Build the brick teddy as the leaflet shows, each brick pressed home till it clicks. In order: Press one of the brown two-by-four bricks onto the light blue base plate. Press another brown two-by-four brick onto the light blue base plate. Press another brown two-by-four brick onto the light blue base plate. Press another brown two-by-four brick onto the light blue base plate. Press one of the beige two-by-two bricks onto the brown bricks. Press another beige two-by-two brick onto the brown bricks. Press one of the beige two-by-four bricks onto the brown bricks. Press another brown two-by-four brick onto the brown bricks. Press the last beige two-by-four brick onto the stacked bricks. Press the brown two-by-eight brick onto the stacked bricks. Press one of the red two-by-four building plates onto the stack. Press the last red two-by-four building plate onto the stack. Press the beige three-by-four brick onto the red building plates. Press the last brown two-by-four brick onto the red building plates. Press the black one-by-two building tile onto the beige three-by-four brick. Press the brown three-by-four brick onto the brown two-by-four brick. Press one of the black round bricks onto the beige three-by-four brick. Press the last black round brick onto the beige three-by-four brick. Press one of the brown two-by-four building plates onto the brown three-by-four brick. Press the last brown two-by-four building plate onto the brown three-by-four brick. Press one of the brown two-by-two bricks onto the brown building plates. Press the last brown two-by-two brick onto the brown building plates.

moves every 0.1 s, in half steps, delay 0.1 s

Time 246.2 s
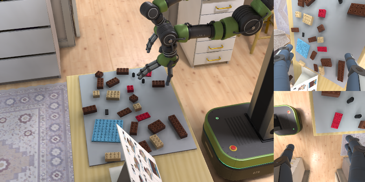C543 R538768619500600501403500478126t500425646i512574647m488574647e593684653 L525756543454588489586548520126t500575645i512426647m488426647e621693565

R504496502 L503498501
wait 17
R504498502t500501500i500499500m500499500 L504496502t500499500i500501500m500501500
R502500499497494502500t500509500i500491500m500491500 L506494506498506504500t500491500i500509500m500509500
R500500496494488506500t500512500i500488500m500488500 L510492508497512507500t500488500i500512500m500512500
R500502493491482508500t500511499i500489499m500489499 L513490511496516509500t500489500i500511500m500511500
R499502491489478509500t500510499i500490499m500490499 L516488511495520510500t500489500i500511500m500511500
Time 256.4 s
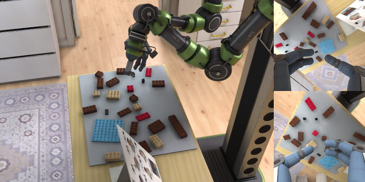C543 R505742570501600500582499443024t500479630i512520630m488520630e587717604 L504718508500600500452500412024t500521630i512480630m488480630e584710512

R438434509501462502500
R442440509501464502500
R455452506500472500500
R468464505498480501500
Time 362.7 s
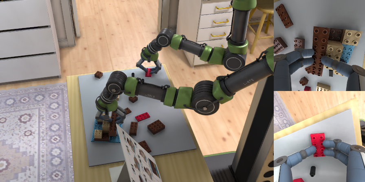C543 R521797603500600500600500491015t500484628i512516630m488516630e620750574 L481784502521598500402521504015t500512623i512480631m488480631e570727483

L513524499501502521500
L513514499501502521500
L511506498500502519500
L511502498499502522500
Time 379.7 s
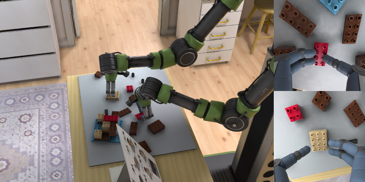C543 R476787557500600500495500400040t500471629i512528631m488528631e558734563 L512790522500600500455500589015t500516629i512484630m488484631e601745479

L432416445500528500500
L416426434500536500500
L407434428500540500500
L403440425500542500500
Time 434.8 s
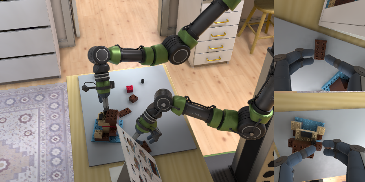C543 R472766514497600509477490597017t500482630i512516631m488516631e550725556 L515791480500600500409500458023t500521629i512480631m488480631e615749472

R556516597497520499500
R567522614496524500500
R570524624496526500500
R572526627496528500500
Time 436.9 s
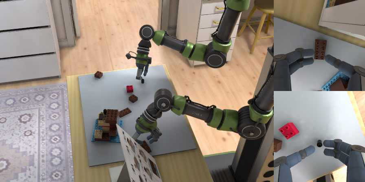C543 R512790584500600500529500596018t500482630i512517630m488517631e600750580 L515791480500600500409500458023t500521629i512480631m488480631e615749472

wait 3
R500506500
R500516500
R500524500
R500526500
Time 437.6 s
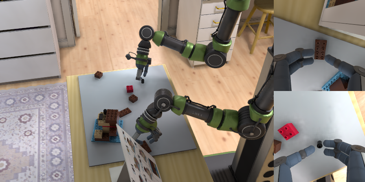C543 R511792584500600500529500596018t500482630i512517630m488517631e600750580 L515791480500600500409500458023t500521629i512480631m488480631e615749472

R502524499
R502520499
R502514499
hold
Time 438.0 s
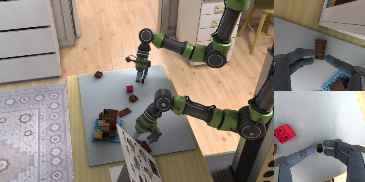C543 R511796584500600500529500596018t500482630i512517630m488517631e600750580 L515791480500600500409500458023t500521629i512480631m488480631e615749472

R502502499
hold
Rt500504500i500496500m500495500
Rt500505500i500495500
Rt500505500i500495500m500495500
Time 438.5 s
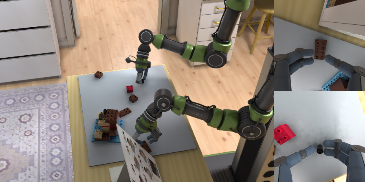C543 R511796584500600500529500596014t500484630i512515631m488515631e600750580 L515791480500600500409500458023t500521629i512480631m488480631e615749472

Rt500502498i500499499m500498498
Rt500506496i500497498m500495497
Rt500508494i500495497m500493495
Rt500506496i500496498m500494496
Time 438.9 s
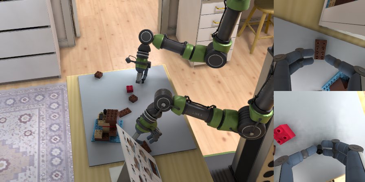C543 R511796584500600500529500596008t500487628i512511629m488513631e600750580 L515791480500600500409500458023t500521629i512480631m488480631e615749472

Rt500505498i500497499m500492496
Rt500504499
hold
Rt500504499
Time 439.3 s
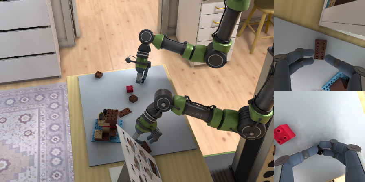C543 R511796584500600500529500596005t500489627i512508628m488514631e600750580 L515791480500600500409500458023t500521629i512480631m488480631e615749472

Rt500503499i500500501m500492497
Ri500501501m500493497
Rt500502500
Ri500501501m500494497
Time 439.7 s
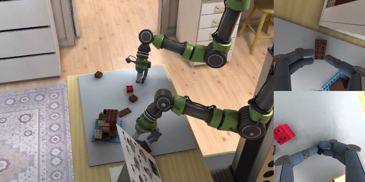C543 R511796584500600500529500596005t500488628i512508628m488513631e600750580 L515791480500600500409500458023t500521629i512480631m488480631e615749472

R502490499t500501500i500502501
R503472501m500495497
R497448490500496500500
R487426471499492498500t500501499i500501500
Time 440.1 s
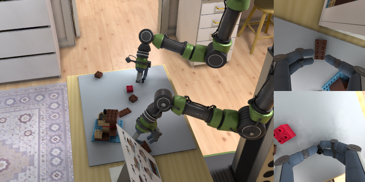C543 R511794584500600500529500596007t500487629i512509629m488513631e600750580 L515791480500600500409500458023t500521629i512480631m488480631e615749472

R474420441499486498500
R459426413500480500500t500502499
R449438393500474500500t500503499m500494498
R445446382500470500500t500504498i500499499m500494497
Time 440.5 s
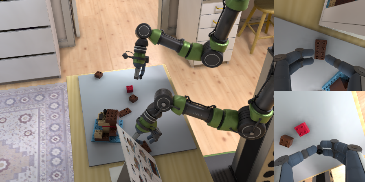C543 R506782574500600500521500598008t500487629i512510629m488513631e591749580 L515791480500600500409500457023t500521629i512480631m488480631e615749472

R443452378500470500500i500499500
R443456378498470501500t500501500i500501501m500496498
R443458378498470501500
R442460376498470501500
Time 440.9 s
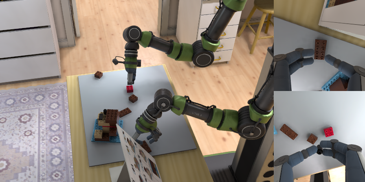C543 R496774554500600501504499600008t500487629i512510630m488513631e577745575 L515791480500600500409500458023t500521629i512480631m488480631e615749472

R442460376498468501500
R441462375498468501500
R442464376498470501500
R441466375500470500500
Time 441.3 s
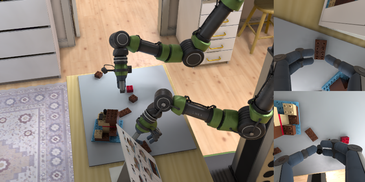C543 R486768534500600500486500599009t500486630i512511630m488513631e562737567 L515791480500600500409500458023t500521629i512480631m488480631e615749472

R441466375500470500500t500502499
R441468375500468500500t500503499i500499500m500495498
R442474374498468501500t500503498i500499499m500495497
R442480376498470501500
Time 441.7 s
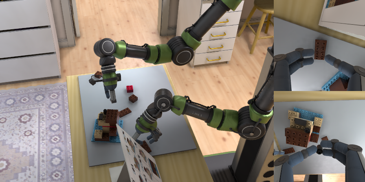C543 R476763513501600501468499595008t500486630i512510630m488513631e548724556 L515791480500600500409500457023t500521629i512480631m488480631e615749472

R451500396498474501500
R468528428498482501500t500503499
R484550463i500499500m500494497
R496552486t500504499
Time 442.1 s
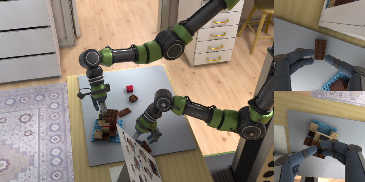C543 R468764496501600501455500590008t500487629i512510629m488513631e539710547 L515791480500600500409500458023t500521629i512480631m488480631e615749472

R499538498
Rt500502499i500501501m500495498
R504508502t500501500i500502501m500496498
R504502502
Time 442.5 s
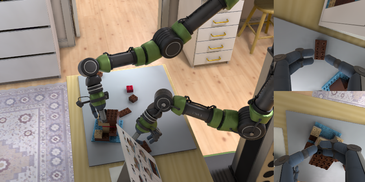C543 R467770495501600500455500589007t500487630i512510629m488513631e538709546 L515791480500600500409500458023t500521629i512480631m488480631e616749472

hold
Rt500502499
hold
R503498501
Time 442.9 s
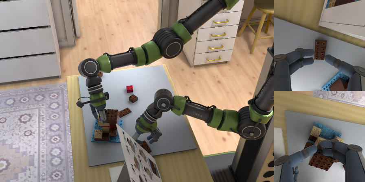C543 R467771495500600500455500589009t500486630i512511630m488513631e538709546 L515791480500600500409500457023t500521629i512480631m488480631e615749472

R505500501 L501506502
R513502502 L501518502500498500500
R516506504499500503500 L501528502
R515506502 L503530501
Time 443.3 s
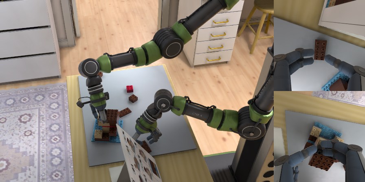C543 R468771495500600500455500589009t500486630i512511630m488513631e540711547 L515792480500600500410500457023t500521629i512480631m488480631e616749472

R513506502 L503524501
R508504502 L503518501
L501510502500500500500t500495500i500506500m500505500
R504504502
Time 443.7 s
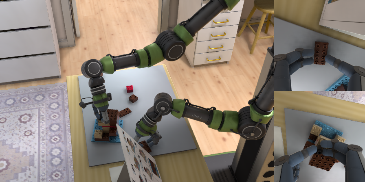C543 R470772496499600500455500589008t500486630i512511630m488513631e541714547 L515797480500600500410500457023t500521629i512481631m488481631e616749472

R503506501 Lt500495500i500506500m500505500
R503506501 Lt500495500m500506500
R503504501 Lt500499499i500501499m500501499
R503504501 Lt500495497i500504497m500503497
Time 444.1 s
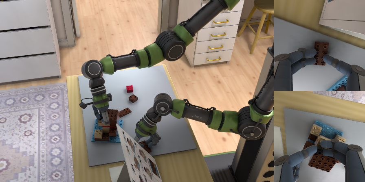C543 R470773496499600500455500589008t500487630i512511630m488513631e541713547 L515797480500600500410500457014t500517630i512485632m488485632e616749472

R503502501t500501500m500498499 Lm500504497
R503500501t500500501m500500501 Lt500494497i500505498m500505498
Rt500498500i500502500m500502500 Lt500493497i500506498m500506498
Rt500497500i500503500m500503500 Lt500493496m500506497
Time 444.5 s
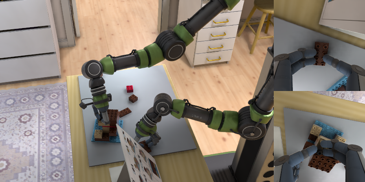C543 R470773496499600500455500589009t500486630i512511630m488514631e541713547 L515797480500600500410500457014t500516630i512485631m488485631e616749472

R503498501 Lt500492496
Li500507497m500507497
Ri500502500m500499500 Lt500491495m500507496
Rm500499500 Lm500508496
Lt500490494i500508496
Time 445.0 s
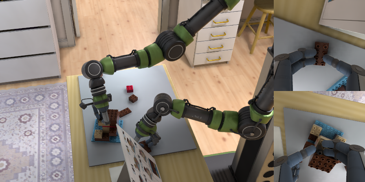C543 R470773496499600500455500589015t500484630i512515630m488515631e541713547 L515797480500600500410500457014t500516630i512485631m488485631e616749472

Ri500501501
hold
R502498503
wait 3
R503488501
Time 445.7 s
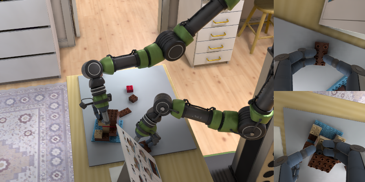C543 R470773496499600500455500589015t500484630i512516631m488515631e541714547 L515797480500600500410500457014t500516630i512485631m488485631e616749472

R503476501
R504468502
R503468505
R503476512508500502500
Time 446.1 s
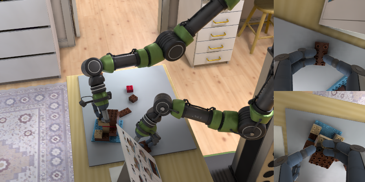C543 R470769496499600500455500589015t500484630i512516631m488515631e542714548 L515797480500600500410500457014t500516630i512485631m488485631e616749472

R504486519515500505500
R504494519516500507500
R504498514513500506500
R502500508
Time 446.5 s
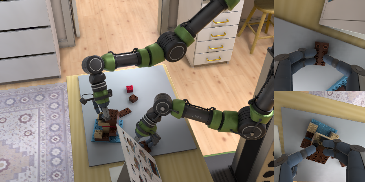C543 R470768499496600507455492589015t500484630i512516631m488515631e543715547 L515797480500600500410500457014t500516630i512485631m488485631e616749472

R502504503
R502508503
R503510501
R503512501
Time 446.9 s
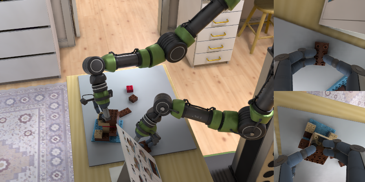C543 R470769499495600509455490589014t500484630i512516631m488515631e543715547 L515797480500600500410500457014t500516630i512485631m488485631e616749472

R503516501
hold
R503508501
R504498502
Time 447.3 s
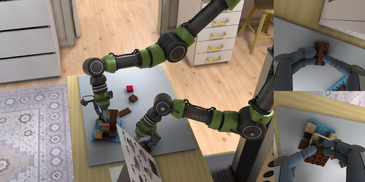C543 R470770499495600508455490589013t500485628i512516631m488515631e543715547 L515797480500600500410500457014t500516630i512485631m488485631e616749472

R502488503t500497502
R502476503
R501470502 Li500508497m500509495
R503474501t500500499
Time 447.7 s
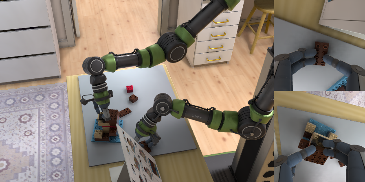C543 R470768500496600509455490589016t500483630i512516631m488515631e543715547 L515797480500600500410500457014t500516630i512485631m488485631e616749472

Rt500501500
Rt500501500
Li500507497m500508496
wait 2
R507498519498512501500t500495500i500504500m500505500 L503480501501500506500
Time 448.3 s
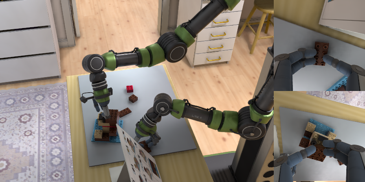C543 R470766499496600509455490589015t500484630i512516631m488515631e543715547 L515797480500600500410500457014t500516630i512485631m488485631e616749472

R513500541497526499500 L503456501503498512500
R522502575496546500500 L503422501507496524500
R530502603494562501500 L501394502516488530500
R536504625493576500500 L497376502536470537500
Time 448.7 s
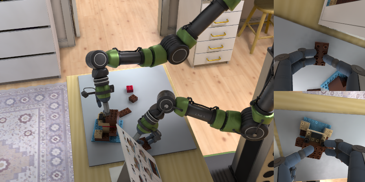C543 R472766509497600507475492597024t500479630i512519631m488520631e549724554 L515787480489599504411492454014t500516630i512485631m488485631e620750471

R540504635491584501500 L489372505559450539500
R538506636491586501500 L483386506580432536500t500489493i500508496m500509495
R538506632493584500500 L476404507593422530500t500488493i500509496m500510495
R534504618493574500500 L473422509601418521500t500490494i500507497m500509495
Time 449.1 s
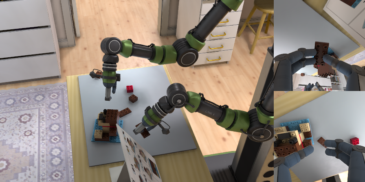C543 R478767532499600503523497597024t500479630i512519631m488520631e563737567 L512767482463587533433500425014t500516630i512485631m488485631e624750470

R529504602495564499500 L471436510604418514500
R523502577496548500500 L471448513606418506500t500489493i500508496
R517502555498534501500 L469456514608420500500t500490494i500508497
R511500530500520500500 L467464515606420494500i500507497
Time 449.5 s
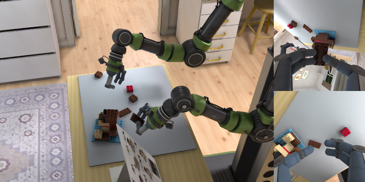C543 R482768546500600500552500585024t500479630i512519631m488520631e572742573 L506757485437556554471547417014t500516629i512485631m488485631e626751469

R505500516 L467468515606420490500
L466474518606420482500
L466476521606420478500i500508496
L464478522605420472500t500488493i500509496m500510495
